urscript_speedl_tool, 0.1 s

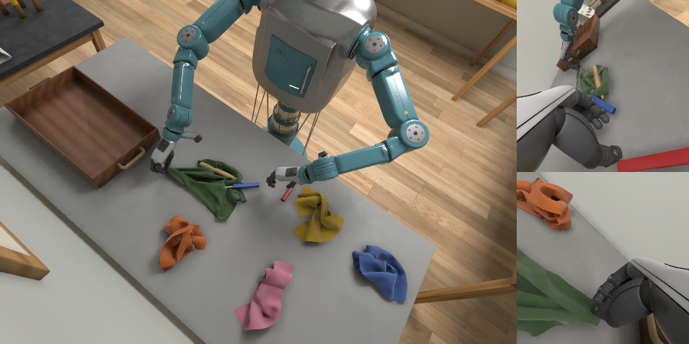R -243 962 514, -8 99 -11, -59 -14 -79, 0, tips 16 43 122, 21 56 124, 5 57 124. L 196 918 452, 0 100 0, 98 0 -19, 40, tips 15 -19 124, 21 -74 125, 4 -75 125. Base. Camera 1792, 10 87 48, 99 -12 0

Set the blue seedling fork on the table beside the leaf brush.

speedl(in_tool([0.000, 0.000, 0.000, 0.00, 0.00, 0.00]), a=5) # right
rq_move(254) # right
set_thumb([0.000, 0.000, 0.000]) # right
set_index([0.000, 0.000, 0.000]) # right
set_middle([0.000, 0.000, 0.000]) # right
speedl(in_tool([0.013, -0.061, -0.016, 0.01, -0.03, -0.70]), a=5) # left
rq_move(149) # left
set_thumb([0.000, 0.000, 0.000]) # left
set_index([0.000, 0.000, 0.000]) # left
set_middle([0.000, 0.000, 0.000]) # left
set_base([0.000, 0.000, 0.00])
